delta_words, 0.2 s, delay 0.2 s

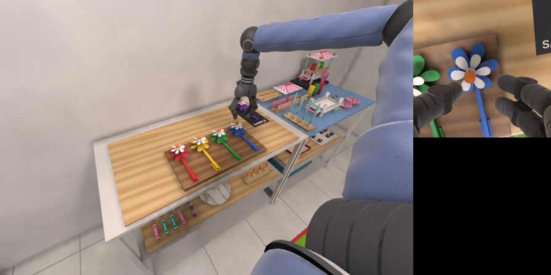R 186 510 761, 0 100 0, 96 0 27, 40, tips 0 -36 179, 15 27 178, -15 27 178. Base. Head -28 41. Camera 658, 0 66 75, 100 0 0

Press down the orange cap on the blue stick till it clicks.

R left 8 up 67 near 74 tipaway 0 open 20t500493498i500514500m500514500 B500500500
